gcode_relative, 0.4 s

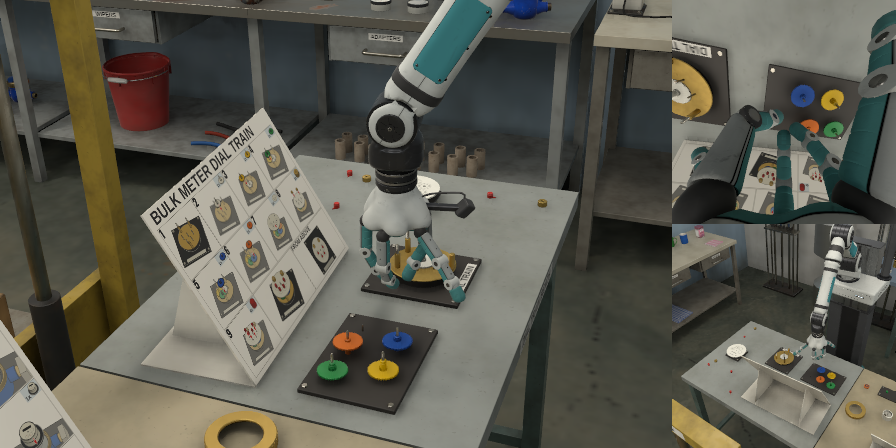R 563 89 121, -1 0 -100, 67 74 -1, 14, tips 0 -15 147, 112 -37 129, 9 12 147, -9 12 146, -108 -35 134. Base. Camera 148 1213 852, 37 -80 -47, -92 -40 -4

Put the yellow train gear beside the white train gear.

G91 G1 X-10.5 Y76.1 Z-9.5 A-0.1 B-0.4 C-14.5 S14.3
